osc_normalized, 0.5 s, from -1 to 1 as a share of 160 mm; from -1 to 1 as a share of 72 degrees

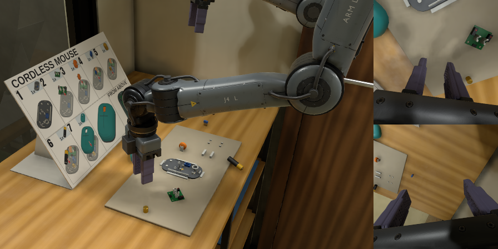R 500 -207 286, 3 13 -99, 54 -83 -9, 94. L 432 280 52, 0 0 -100, -82 58 0, 33. Base. Camera 67 952 646, 31 -80 -51, -92 -39 5

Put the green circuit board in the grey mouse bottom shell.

[0.000, 0.000, 0.000, 0.000, 0.000, 0.000, -1.00, -0.239, -0.020, 0.061, 0.000, -0.001, -0.071, 0.30, 0.000, 0.000, 0.000]
